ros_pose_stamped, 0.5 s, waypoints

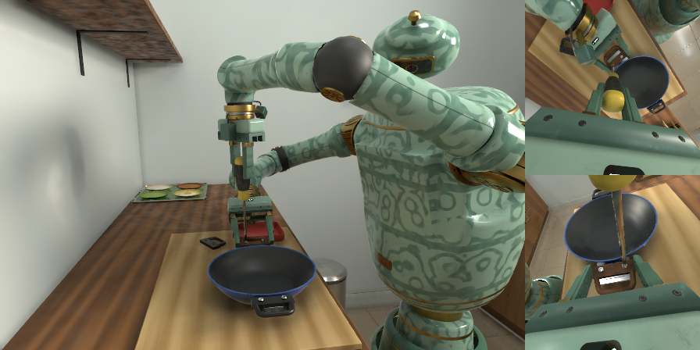R 468 -73 70, 5 82 -57, 100 -7 -1, 71. L 495 -67 240, -2 -2 -100, -50 86 -1, 29. Base. Camera 621 698 384, -22 -96 -19, -97 22 -1
right_pose: {position: {x: 0.4678, y: -0.0732, z: 0.0704}, orientation: {x: -0.649, y: -0.604, z: -0.335, w: 0.319}}
right_gripper: {position: 0.0713}
left_pose: {position: {x: 0.4949, y: -0.0666, z: 0.2400}, orientation: {x: 0.260, y: -0.966, z: 0.006, w: 0.010}}
left_gripper: {position: 0.0287}
base: {forward: 0.0000, left: 0.0000, turn_left: 0.000}

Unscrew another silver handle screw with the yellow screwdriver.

right_pose: {position: {x: 0.4678, y: -0.0732, z: 0.0705}, orientation: {x: -0.649, y: -0.604, z: -0.336, w: 0.318}}
right_gripper: {position: 0.0613}
left_pose: {position: {x: 0.4957, y: -0.0687, z: 0.2334}, orientation: {x: 0.014, y: -1.000, z: 0.007, w: 0.011}}
left_gripper: {position: 0.0002}
